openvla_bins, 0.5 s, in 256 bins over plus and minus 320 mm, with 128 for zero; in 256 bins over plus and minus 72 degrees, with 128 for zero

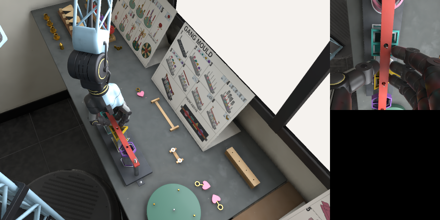R -186 30 911, 4 53 85, 86 -45 23, 17, tips 0 -21 175, 30 19 177, 0 19 178, -30 19 178. Camera 905, 6 -57 -82

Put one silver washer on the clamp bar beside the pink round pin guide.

143 127 117 128 128 128 42 128 127 128 128 129 128 128 130 128 128 129 128
